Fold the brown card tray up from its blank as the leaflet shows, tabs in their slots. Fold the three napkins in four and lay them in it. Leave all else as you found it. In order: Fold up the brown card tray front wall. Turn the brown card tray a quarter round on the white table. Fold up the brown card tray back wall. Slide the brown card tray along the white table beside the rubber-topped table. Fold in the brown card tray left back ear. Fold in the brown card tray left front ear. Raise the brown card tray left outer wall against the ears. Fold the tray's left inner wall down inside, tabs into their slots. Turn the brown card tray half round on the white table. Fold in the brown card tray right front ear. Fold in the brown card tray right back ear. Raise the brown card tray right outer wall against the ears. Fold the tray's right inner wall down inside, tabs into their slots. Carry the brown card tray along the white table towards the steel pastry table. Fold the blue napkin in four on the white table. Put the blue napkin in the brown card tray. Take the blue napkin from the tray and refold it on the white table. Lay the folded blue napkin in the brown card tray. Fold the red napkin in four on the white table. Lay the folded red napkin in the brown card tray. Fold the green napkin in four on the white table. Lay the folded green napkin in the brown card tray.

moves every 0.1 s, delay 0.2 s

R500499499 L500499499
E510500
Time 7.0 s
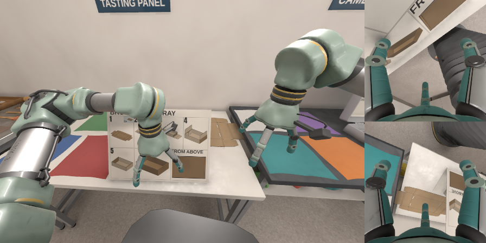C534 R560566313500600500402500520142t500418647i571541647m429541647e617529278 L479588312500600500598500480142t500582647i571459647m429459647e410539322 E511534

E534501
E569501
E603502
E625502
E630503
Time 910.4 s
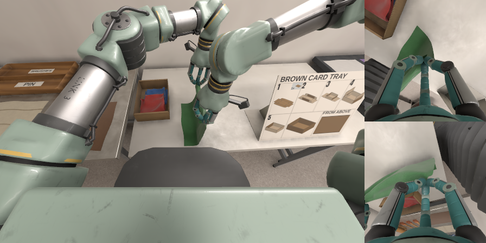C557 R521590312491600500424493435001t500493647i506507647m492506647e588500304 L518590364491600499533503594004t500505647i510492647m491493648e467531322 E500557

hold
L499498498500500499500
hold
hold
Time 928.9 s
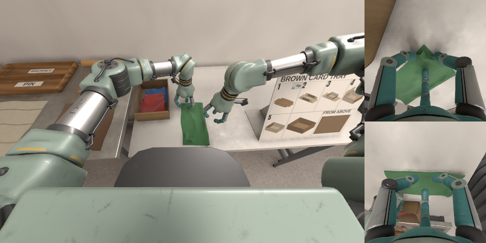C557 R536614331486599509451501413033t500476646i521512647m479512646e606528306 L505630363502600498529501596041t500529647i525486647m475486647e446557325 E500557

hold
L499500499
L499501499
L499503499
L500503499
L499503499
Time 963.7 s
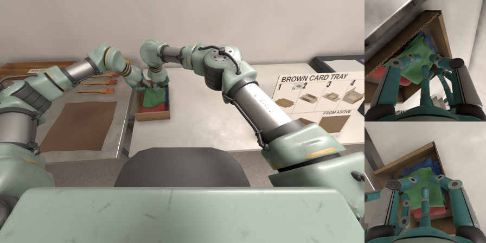C557 R470613385494594534565529430020t500482646i516509646m484509646e527547321 L450612382530588536490465593020t500518647i516491647m484491647e389560305 E500557

R517464490t500495500e521471503 L493465489i506497500
R519463488 L492463487
R520461488 L492461487
R519463489 L491462487
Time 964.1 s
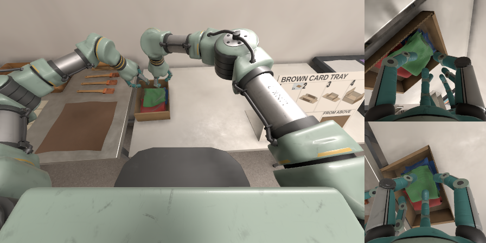C557 R473603383494594534565529430039t500472646i524514646m476514646e533538322 L448603380530588536490465593039t500528647i524486647m476486647e387555303 E500557

R513473492 L494472491
R508485495 L497485494
hold
hold
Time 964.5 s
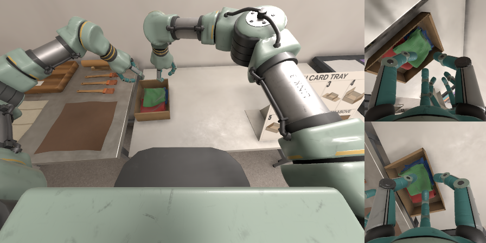C557 R478592380494594534565530430040t500472646i524514646m476514646e541529323 L445592376530588537490465593039t500528647i524486647m476486647e383549301 E500557

hold
hold
R499500495497507501500t500498500i502501500m498501500 L497494489499502503500t500508500i507496500m493496500
R496501493495514503500 L492490480498505505500t500517500i514492500m486492500
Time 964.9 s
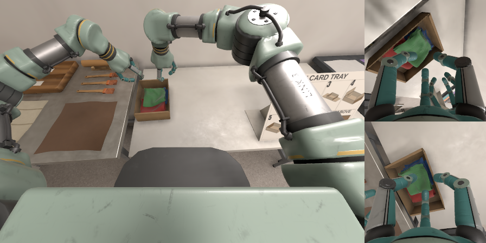C557 R479592380494594534565529430040t500472646i524514646m476514646e542528322 L445591376530588536490465593040t500528647i524486647m476486647e383548301 E500557

R494502491492520504500 L487486473497507507500t500523500i520488500m479488500
R494502490492522504500 L485486471496507507500t500523500i520488500m479488500
R495503490491522503500 L485486470496507508500t500515500
R495505489491522503500 L486486471496507508500
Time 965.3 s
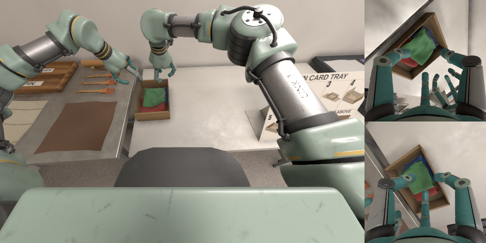C557 R477592378496596529553527419043t500470647i526515646m474515646e539528322 L442589370527590533497467594076t500547647i539477647m460477647e381546299 E500557

R495507489492522503500 L486485471496507508500
R495509488493523503500 L487486471496507508500
R495511488494523502500 L487486471496507508500
R494513487494523502500e482507495 L489487471496507508500t500504500i504498500m497498500
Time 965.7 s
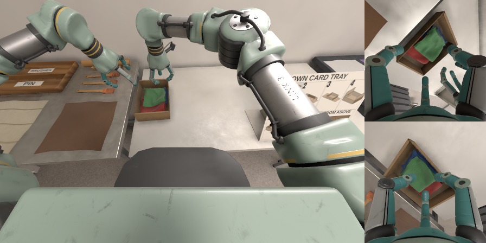C557 R476594375499598521533520408044t500470647i526515646m474515646e533530321 L438585362522593528506470595099t500558647i549471647m450471647e377541295 E500557

R495514487495523502500 L491489471496507507500t500512500i511494500m490494500
R494514487495523502500 L494491471496507506500t500519500i518490500m483490500
R495513487495523502500 L496493471496508505500t500520499i518490499m483490499
R495513487494522502500 L498494471497508505500t500512500
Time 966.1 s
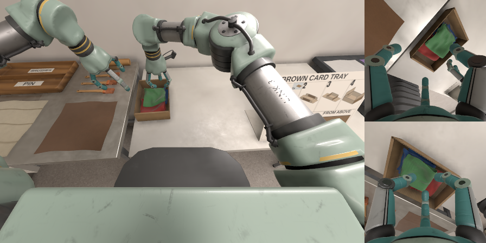C557 R473599371501599513504513401044t500470647i526515646m474515646e529531320 L433581352515596522517476595114t500566647i556468647m444467647e374536291 E500557

R495513487494522502500e488519499 L499495471497508504500t500505500
R495514487494522502500 L500495471497508504500t500501500m498499500
R495515487494523502500 L500495471496508504500
R496515488494522502500e492522499 L500495471496508505500
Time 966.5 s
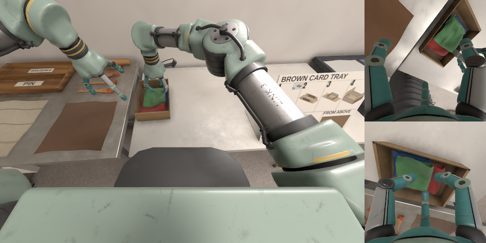C557 R471604367502600506478507403044t500470647i526515646m474515646e526534320 L431580343512598517527480594142t500582647i571459646m430459646e372534287 E500557

R498516491496516502500e495519500 L500494471497508505500
R499517493e495519501 L500494472497508505500
R500519495 L500494472497508505500
R500520496 L500495473497507504500
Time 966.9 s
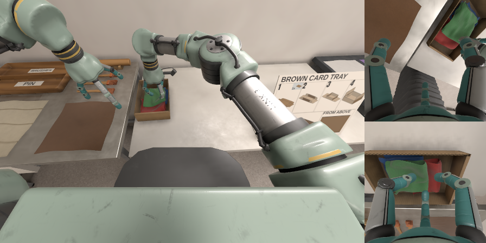C557 R469610364500600500456500410044t500470647i526515646m474515646e524540320 L431579333508599513536485592142t500582646i571459646m429459646e371532285 E500557

R501520497 L500496480498505503500
R501520497
R501519497
R501519497
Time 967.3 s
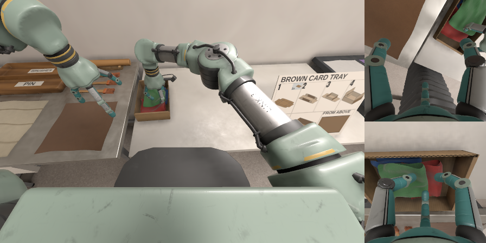C557 R469617363500600500455500410044t500470647i526515646m474515646e524544320 L430578326505599510544489589142t500582646i571459646m429459646e369531282 E500557

R501513498
hold
hold
hold
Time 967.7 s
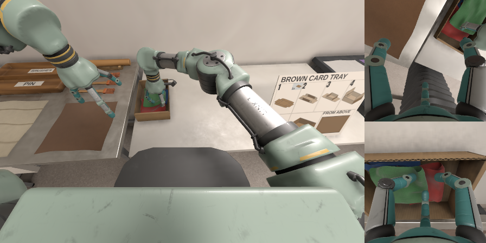C557 R469623363500600500455500410044t500470647i526515646m474515646e524549320 L430578325504599509544490589142t500582646i571459646m429459646e369530282 E500557

hold
R501499499
R501501499
R501502498
R502502498
R502501498
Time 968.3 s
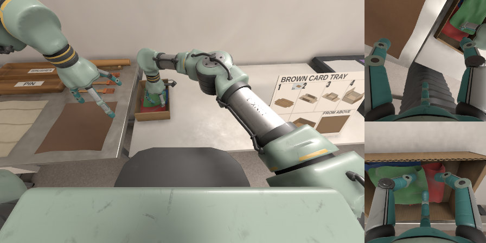C557 R469624363500600500456500410044t500470647i526515646m474515646e523549320 L430578325505599509544490589142t500582646i571459646m429459646e369530282 E500557

R502501498
R501502498
R501502498
R501502498
